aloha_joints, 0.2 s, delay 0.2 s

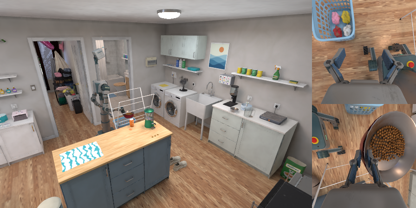R joints -16 7 -7 96 -151 57 89, 336 -148 732, 34 39 -85, 94 -8 34, 16. L joints -25 6 -8 65 -9 -4 12, 209 224 580, 58 -7 -81, -13 -99 -1, 96. Torso joints 516. Base. Camera -780 -2812 2173, 53 75 -39, 82 -57 0
[-0.431, 0.102, -0.147, 1.133, -0.159, -0.063, 0.206, 1.00, -0.276, 0.128, -0.123, 1.677, -2.634, 0.993, 1.555, 0.17, 0.516, 0.000, 0.000, 0.000]

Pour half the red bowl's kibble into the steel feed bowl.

[-0.438, 0.101, -0.144, 1.136, -0.161, -0.057, 0.204, 1.00, -0.293, 0.130, -0.122, 1.694, -2.633, 0.979, 1.550, 0.00, 0.516, 0.059, 0.000, 0.016]
